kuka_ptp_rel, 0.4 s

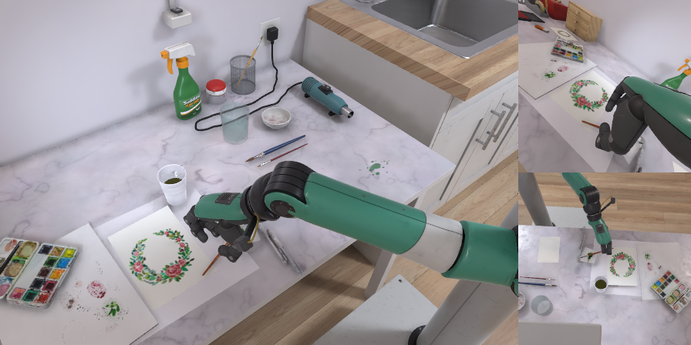R joints 56 -13 110 -8 -58 21, 341 -383 48, 11 -2 -99, 28 -96 6, 16, tips 24 33 133, 26 84 135, 9 55 93. Camera 548 33 721, -43 -56 -71, -80 60 1

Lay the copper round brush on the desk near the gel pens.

PTP_REL {A1 -2.47, A2 -2.63, A3 9.53, A4 -2.12, A5 -0.42, A6 2.88}
GRIP(16.1)
